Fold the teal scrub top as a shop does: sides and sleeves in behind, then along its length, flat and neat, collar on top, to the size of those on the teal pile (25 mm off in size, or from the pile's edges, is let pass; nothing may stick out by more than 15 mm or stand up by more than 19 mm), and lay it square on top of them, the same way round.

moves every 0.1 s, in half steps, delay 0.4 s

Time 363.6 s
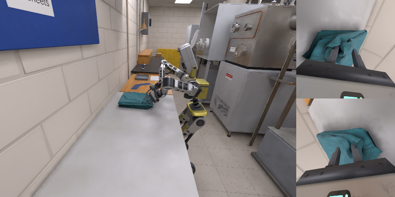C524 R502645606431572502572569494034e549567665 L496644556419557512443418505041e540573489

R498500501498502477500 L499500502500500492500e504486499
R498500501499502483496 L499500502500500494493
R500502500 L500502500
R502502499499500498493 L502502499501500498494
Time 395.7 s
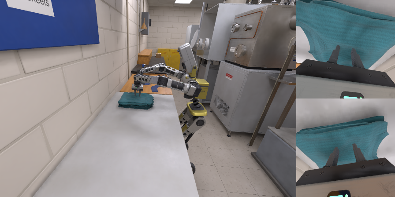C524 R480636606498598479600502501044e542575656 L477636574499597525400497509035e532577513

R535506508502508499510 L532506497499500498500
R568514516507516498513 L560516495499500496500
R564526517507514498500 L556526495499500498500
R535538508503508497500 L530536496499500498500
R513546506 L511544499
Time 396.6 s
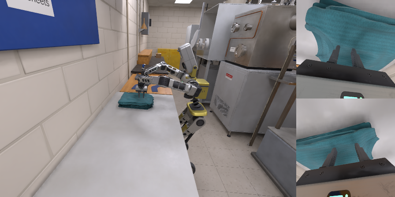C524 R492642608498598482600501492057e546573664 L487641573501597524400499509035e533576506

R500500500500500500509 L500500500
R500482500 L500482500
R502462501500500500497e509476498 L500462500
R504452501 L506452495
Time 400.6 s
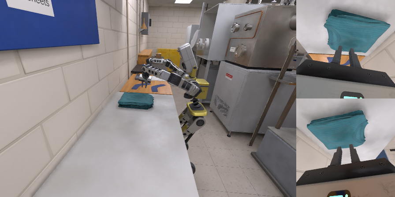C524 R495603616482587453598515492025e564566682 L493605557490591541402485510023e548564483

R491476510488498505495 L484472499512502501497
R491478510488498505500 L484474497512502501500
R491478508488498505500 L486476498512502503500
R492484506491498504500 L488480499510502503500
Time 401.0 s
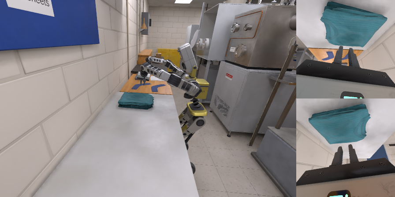C524 R493597618481581444598518492020e564568684 L489598556489586550402482509018e548565482

R494488505493500502500 L492486500506500502500
L496494501
L498496501502500501500
hold
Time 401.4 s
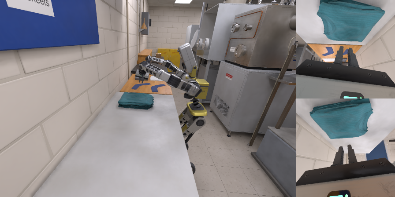C524 R491592620479575437598520491015e565570685 L485592556489581558403480509015e547566482

hold
R510502501504500499505 L510504495496500499504
R522504504507500498515 L522506488494498498514
R534506506511500497500e522486509 L537506482490498499500
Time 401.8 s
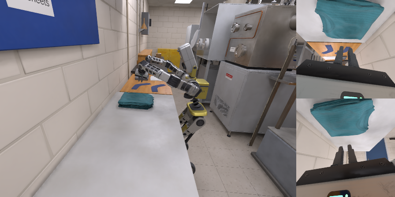C524 R490591621478572435597521491015e565571686 L484590556488579560403479509015e547566482

R543508508514502496510 L544508477488496499511
R547510510516502494500 L547510474487496496500e531486474
R547510510516500494510 L547510474487498496510
R547510510516500494500 L547508474487498496500
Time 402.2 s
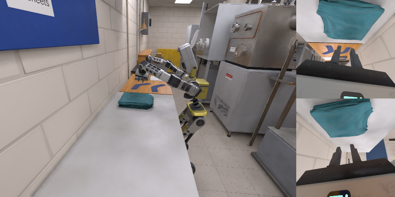C524 R491591621479574436597521491029e566570686 L485591555489580559403480509029e548566480

R547510510516502496510 L547508474487498496509
R545508509516502496500 L547508474486498498500
R545508509514500494510 L547510476488496499510
R543508508514500494500 L545508476488496497500
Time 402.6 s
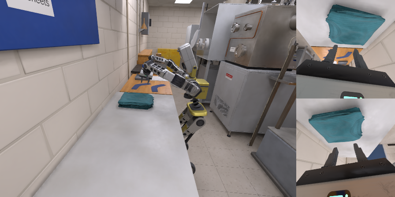C524 R502593623481581445598518493050e572568689 L496593550489586550402482508050e554564475

R543508508514502496509 L543508475487498496509
R543508508516502496500 L544508477487498496500e525492486
R543508510516500496509 L544508477488498497510
R543506508514500496500e518490503 L542508477488498497500
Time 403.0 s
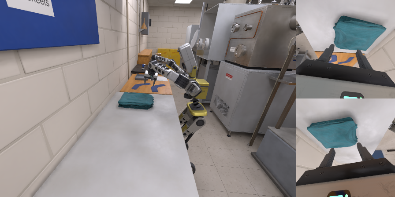C524 R512595625483588455599516494070e577567691 L506595544489590542402484508069e560563470

R541506508514502496509 L542508477488498497509
R541508508514502496500 L542506479488498499500
R541508508514500496509 L542506477488496499508
R539506509514500496500 L540506478488496497500
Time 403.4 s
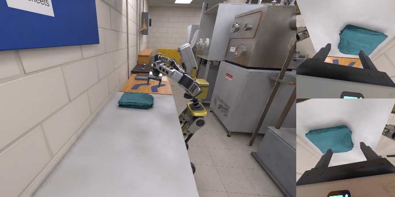C524 R521597627485593465599514494088e580566693 L516597539490594533401487507088e565563466

R537506509512500495504 L540508478488498497505
R531504507509500496500 L532506482490500497500
R524504505507500496500 L522504488494498498500
R512502501 L510502495
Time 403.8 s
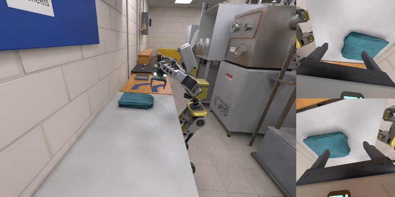C524 R529598628487596474599512494105e584565694 L523598535491596526401489506105e569563463

R504502501502500499500 L502500499
R500500500
hold
hold
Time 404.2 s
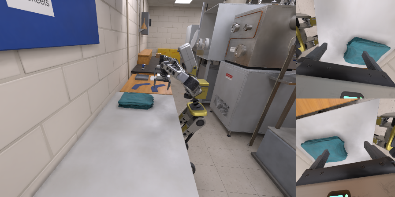C524 R537599630490598482599509495110e586565694 L532599530492598518401491505110e572564461

hold
hold
hold
hold
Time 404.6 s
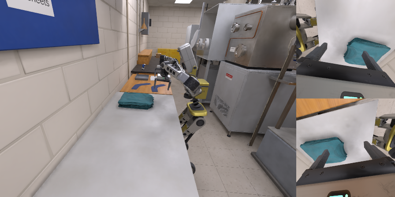C524 R537599630491598483600509495110e586565694 L532599530492598518401491505110e572564461

hold
hold
hold
hold
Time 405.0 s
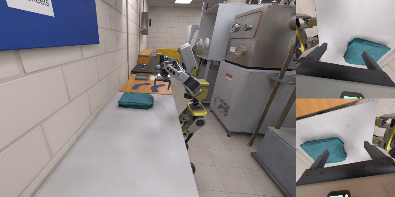C524 R537599630491598483600509495110e586565694 L532599530492598518401491505110e572564461

hold
hold
hold
hold
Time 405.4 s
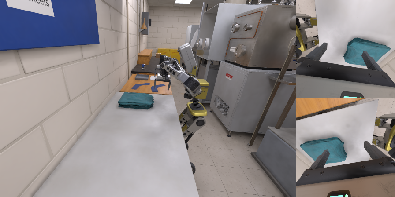C524 R537599630491598483600509495110e586565694 L532599530492598518400491505110e572564461

done
